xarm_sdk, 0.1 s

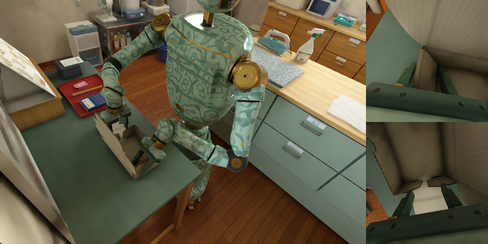R 439 -88 77, 1 0 -100, 100 0 1, 62. L 471 107 36, 72 -2 -70, -4 -100 -1, 52. Base. Camera 712 505 785, -54 -45 -71, -73 68 12
right.set_servo_cartesian([439.1, -88.3, 77.1, 179.6, -0.2, 90.2])
right.set_gripper_position(482)
left.set_servo_cartesian([470.6, 106.7, 35.8, -178.8, -45.8, -2.9])
left.set_gripper_position(401)
base.move(0.0, 0.0, 0.0)

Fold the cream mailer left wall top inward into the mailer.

right.set_servo_cartesian([439.6, -88.7, 74.2, 179.7, -0.2, 90.1])
right.set_gripper_position(480)
left.set_servo_cartesian([471.9, 104.7, 30.0, -179.1, -47.0, -2.1])
left.set_gripper_position(400)
base.move(0.0, -0.1, 0.0)
